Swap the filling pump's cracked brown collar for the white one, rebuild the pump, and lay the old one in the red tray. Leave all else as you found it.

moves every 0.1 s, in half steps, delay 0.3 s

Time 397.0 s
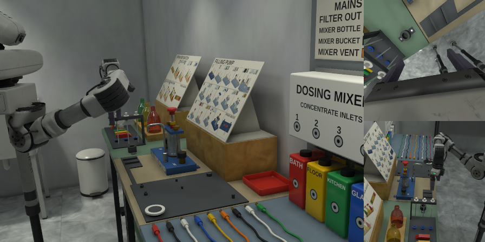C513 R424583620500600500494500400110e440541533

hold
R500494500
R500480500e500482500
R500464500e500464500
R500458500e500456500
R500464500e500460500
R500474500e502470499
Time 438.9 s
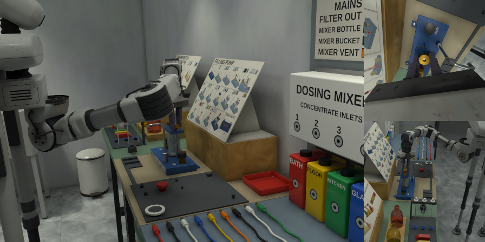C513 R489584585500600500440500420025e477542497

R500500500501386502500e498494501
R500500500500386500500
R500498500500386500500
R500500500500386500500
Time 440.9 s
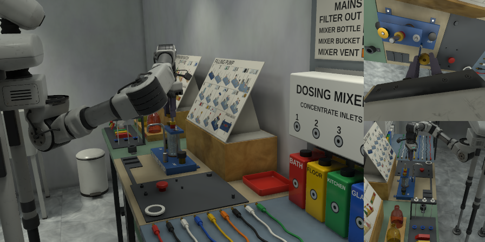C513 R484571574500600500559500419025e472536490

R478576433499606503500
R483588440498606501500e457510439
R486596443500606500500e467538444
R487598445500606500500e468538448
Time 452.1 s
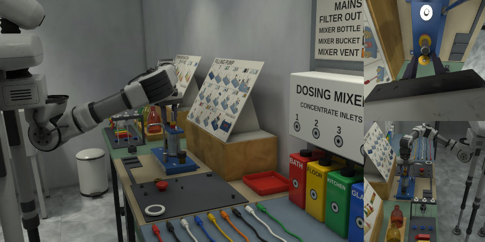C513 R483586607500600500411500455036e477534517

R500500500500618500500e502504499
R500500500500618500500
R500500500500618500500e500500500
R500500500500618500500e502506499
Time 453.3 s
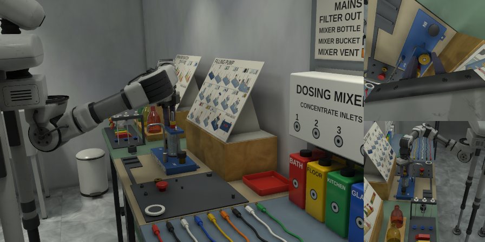C513 R483586607500600500558500581036e477534517

R500500500500514500500
R500500500500452500500
R500500500500406500500
R500500500500386500500
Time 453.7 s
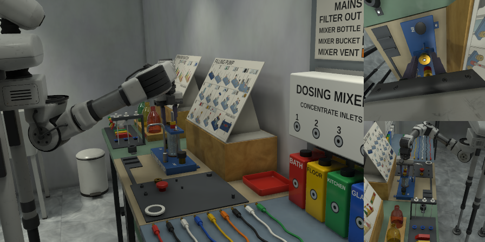C513 R482586607500600500595500532033e475530517

R500500500500382500500
R500500500500382500500
R500498500500382500500e510532505
R500498500500382500500
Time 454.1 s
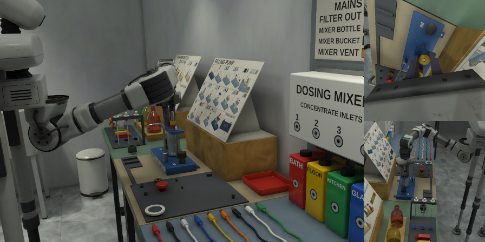C513 R483586607500600500553500585026e477534517

R500498500500382500500
R500498500500382500500
R500498500500382500500e502506499
R500498500500382500500e499494496
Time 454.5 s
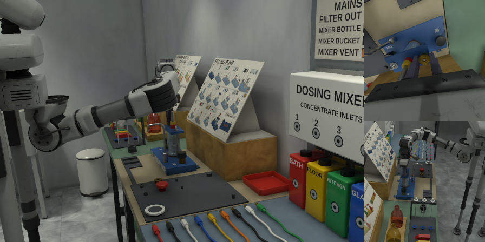C513 R483586607500600500468500595026e479541518

R500498500499382498500
R500498500499382498500e500502500
R499498498500382500500e497492499
R499498498500382500500
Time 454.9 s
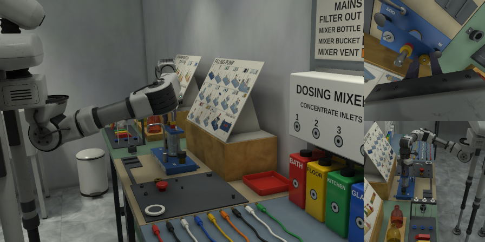C513 R483586607500600500407500536026e480543518

R502498499500382500500
R502498499500382500500e499494496
R502498499500382500500
R502498499500382500500
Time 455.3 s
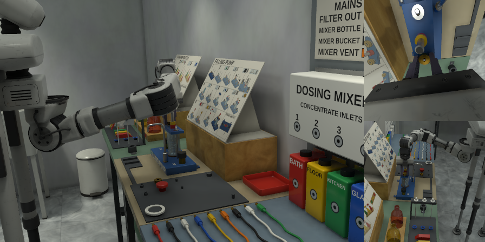C513 R482586607500600500413500451026e480543518

R502498499500382500500e499496496
R502498499500382500500e496484495
R502498499499382498500
R502498499499382498500e500500500
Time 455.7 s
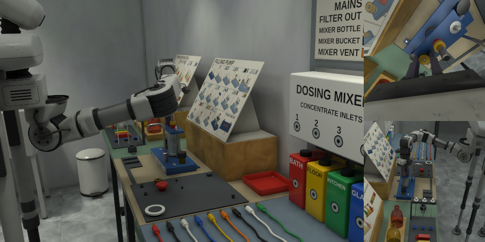C513 R482586607499600500483500401026e480545519

R502498499500382500500e497490497
R502498499500382500500
R502498499500390500510
R500498500500430500500
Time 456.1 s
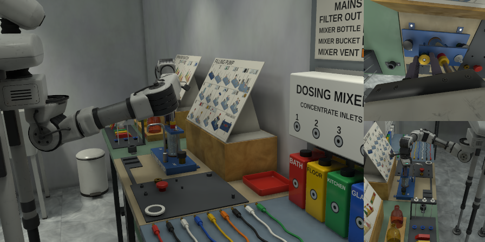C513 R482586607500600500565500424026e480544519

hold
hold
R500500500500500500500
hold
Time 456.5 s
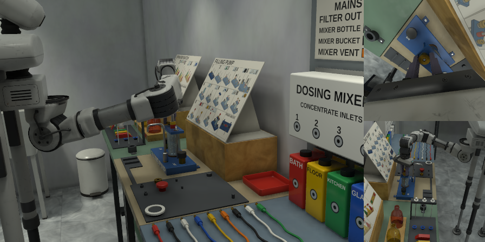C513 R482586607500600500598500478026e480545519

hold
R500500500
hold
hold
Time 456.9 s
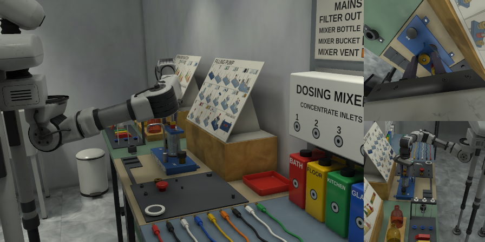C513 R483586607500600500598500479036e480545519

R500500500500550500500
R500500500500598500500
R500500500500616500500
R500500500500618500500
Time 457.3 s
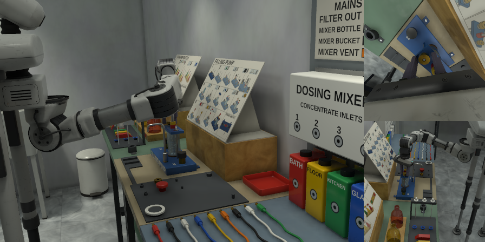C513 R483586607500600500597500475036e480545519

R500500500500618500500
R500500500500618500500
R500500500502620499500
R500500500502620499500
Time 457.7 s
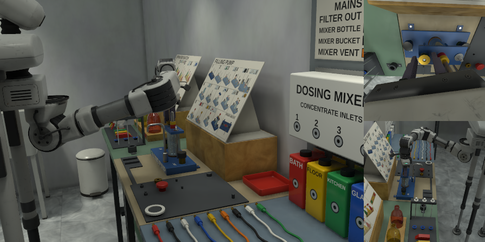C513 R483586607500600499543500410036e479540518

R500500500500618500500e495486498
R500500500500618500500e498494501
R500500500500618500500
R500500500500618500500e501502497
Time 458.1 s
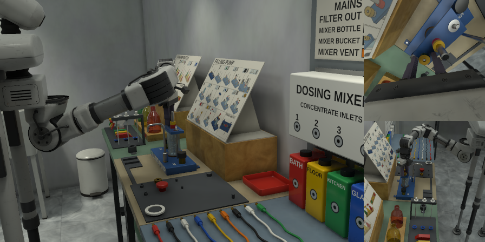C513 R483585607500600500457500410036e477534517

R500498500500618500500
R500500500500618500500e501504497
R500500500502618499500e501504497
R500500500502618499500e499500498
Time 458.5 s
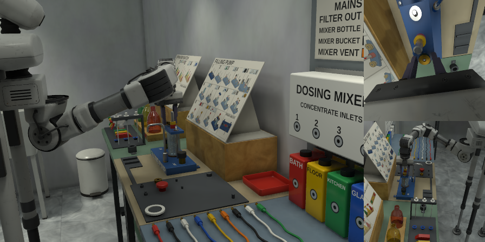C513 R482586607500600500403500476036e477533517

R500500500500618500500e502504499
R500500500500618500500
R500500500500618500500e501502502
R500500500500618500500e501504502
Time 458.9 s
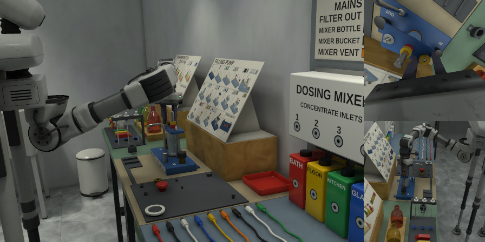C513 R483585607500600500420500560036e476533517

R500500500500618500500e501504502
R500500500500618500500e501502504
R500500500500618500500
R500500500500620500500e498496501
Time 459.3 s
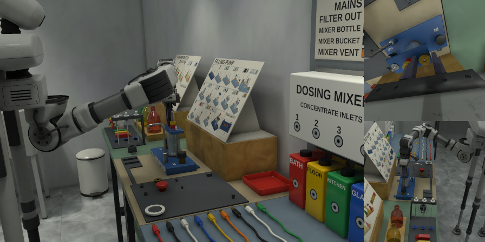C513 R483586607500600500495500600036e477534517

R500500500500620500500e502504499
R500502500501610502464
R500500500500566500500
R500498500500514500500
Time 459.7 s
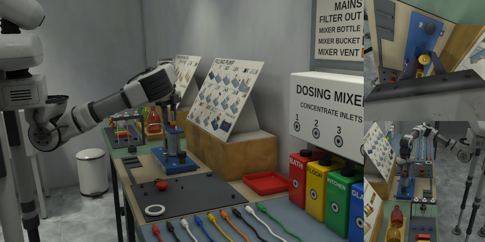C513 R482585607500600500575500566036e476533517

R500500500500452500500
R500500500500406500500
R500500500500386500500
R500500500500380500500
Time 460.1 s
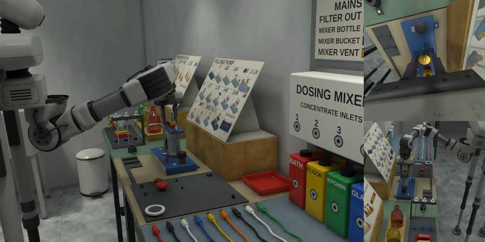C513 R483585607500600500593500538029e476531517

R500500500500382500500e511534507
R500500500500382500500
R500500500500382500500
R500500500500382500500
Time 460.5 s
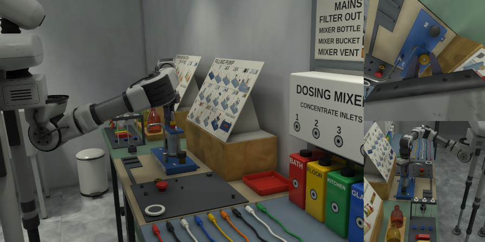C513 R483585607500600500533500594027e478537517

R500500500500382500500e503512503
R500500500500382500500e499496498
R500500500500382500500
R500500500500382500500
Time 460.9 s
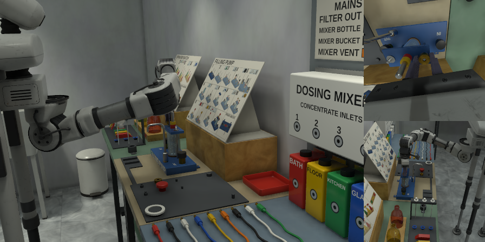C513 R483585607500600500448500586027e480543518

R500500500500382500500e497492499
R500500500500382500500
R500500500500382500500
R500500500500382500500e499494496
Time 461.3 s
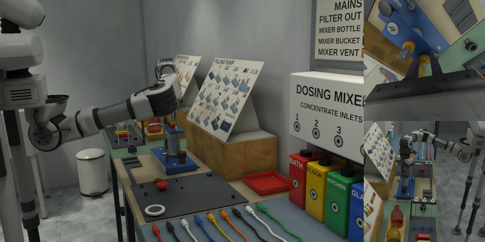C513 R483585607500600500401500514027e480544519

R500500500500382500500
R502500499500382500500e501506497
R502500499500382500500e500502500
R500500500500382500500e497490497
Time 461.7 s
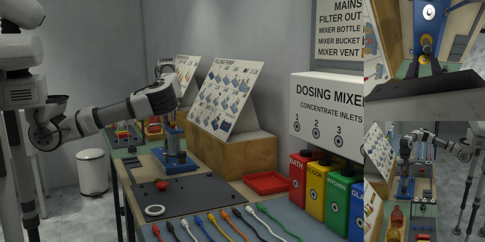C513 R482585607500600500426500433027e480543519

R500500500500382500500
R500500500500382500500e502506499
R502500499500382500500e499492496
R502500499500382500500
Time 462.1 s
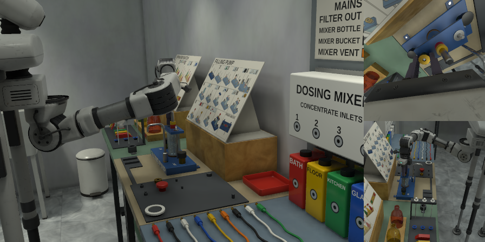C513 R482585607500600500505500400027e480543518

R500500500500382500500
R500500500500390500510
R500500500500430500509
R500500500500474500500
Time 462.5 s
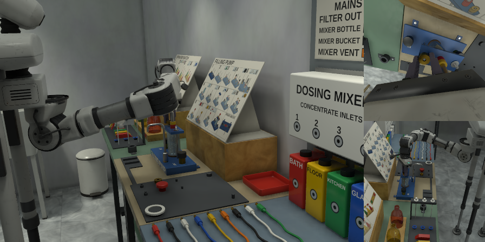C513 R482585607500600500580500441027e480543518

hold
hold
hold
hold
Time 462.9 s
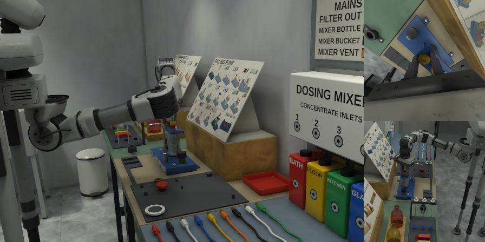C513 R483585607500600500598500479036e480546519

hold
R500500500500550500500
R500500500500598500500
R500500500500616500500
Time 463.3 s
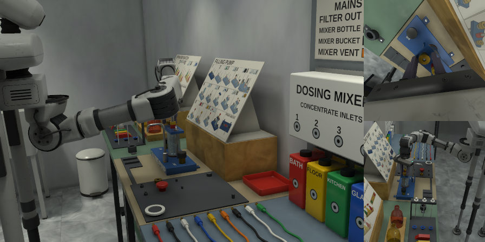C513 R483585607500600500598500479036e480546519

R500500500500618500500
R500500500500620500500
R502500499500618500500
R500500500502618499500e489466493
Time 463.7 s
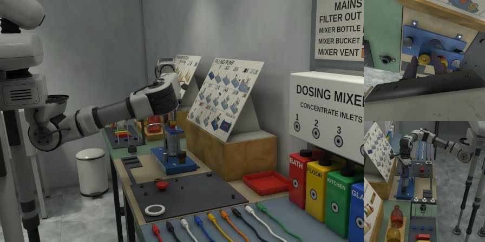C513 R482585607500600500562500422036e480543519

R500500500502618499500
R500500500500618500500
R500500500501618502500e497494499
R500500500500618500500e499500498
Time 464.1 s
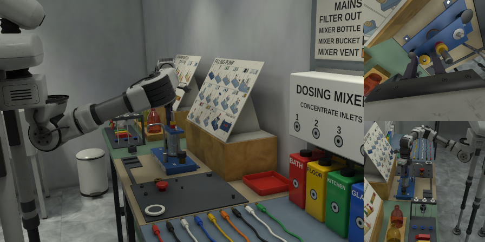C513 R483585607500600500478500402036e478537518

R500500500500618500500e497496499
R500498500500618500500e500500500
R500500500500618500500
R500500500500618500500e502504499
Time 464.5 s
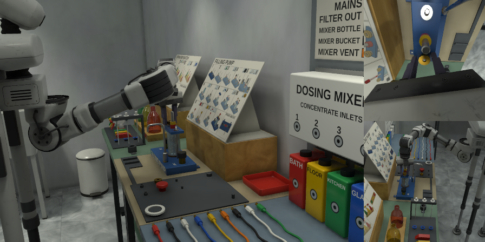C513 R483585607500600500411500455036e477534517

R500500500500620500500e502504499
R500502500500618500500e500502500
R500500500500618500500e500502500
R498498501500618500500
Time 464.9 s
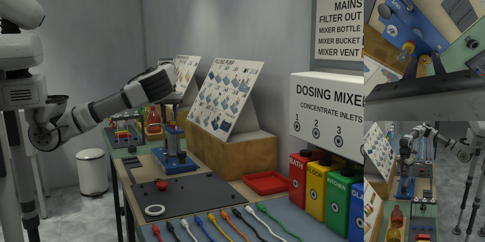C513 R482585607500600500409500541036e476533517

R500498500500618500500e503504501
R500500500500618500500
R500502500500618500500e503506501
R500500500500618500500e503506501
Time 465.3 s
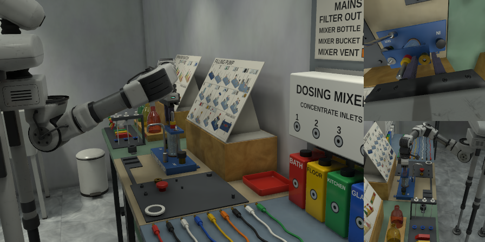C513 R483585607500600500474500596036e476532517

R500500500500618500500
R502500499500620500500
R500500500500612500464e487472500
R500500500500568500500
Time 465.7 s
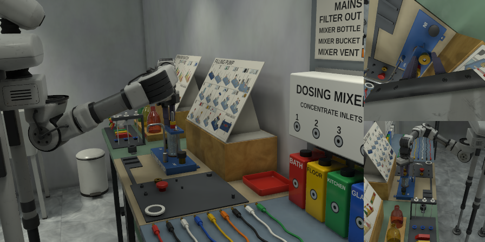C513 R483585607500600500558500582036e477534517

R500500500500512500500
R500500500500452500500
R500500500500406500500
R500500500500386500500
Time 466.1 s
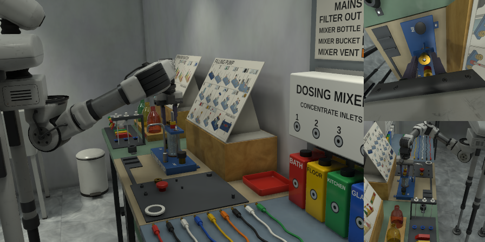C513 R483585607500600500595500532035e474528517

R500500500500382500500
R500500500498382501500
R500500500500382500500
R500500500500382500500
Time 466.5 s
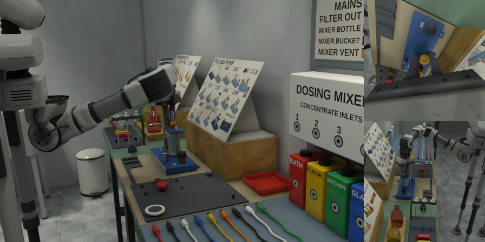C513 R483585607500600500553500585026e476533517

R500500500500382500500
R500500500500382500500
R500500500500382500500
R500500500500382500500e502506499
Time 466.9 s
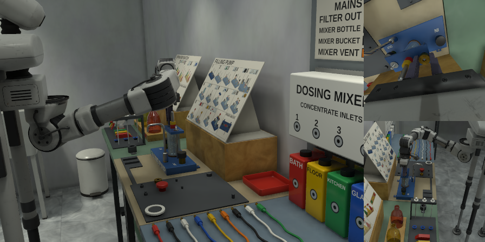C513 R483585607500600500468500595026e478539518

R500500500500382500500e499496498
R500500500500382500500
R500500500500382500500e500502500
R500500500500382500500e498494494
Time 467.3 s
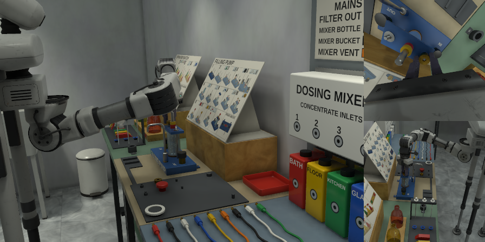C513 R483585607500600500407500536026e480543518

R502500499500382500500
R502500499500380500500
R502500499502382499500e498492494
R500500500500382500500
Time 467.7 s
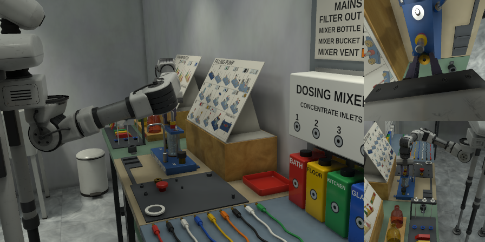C513 R482585607500600500413500451026e479542519

R500500500500382500500
R502500499500382500500e497492499
R502500499500382500500
R502500499500382500500
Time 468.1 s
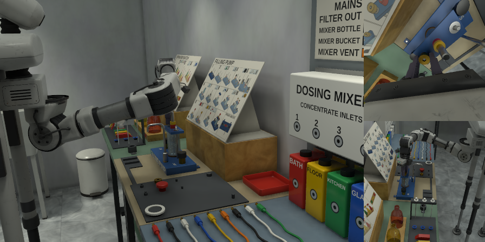C513 R482585607500600500483500401026e480543519

R500500500500382500500e500498500
R500500500500382500500e496484495
R500500500500390500510
R502500499500430500500
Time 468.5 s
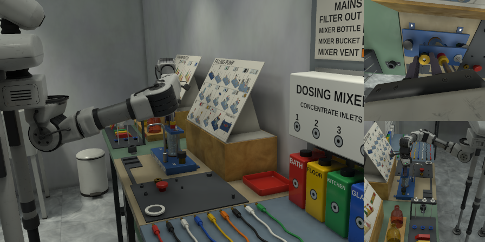C513 R482585607500600500566500425026e480544519

hold
hold
R498500501
hold
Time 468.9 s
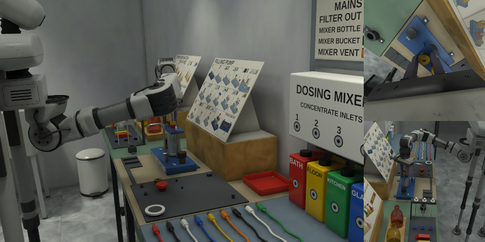C513 R483585607500600500598500479036e480544519

hold
hold
R500500500500546500500
R500500500500592500500
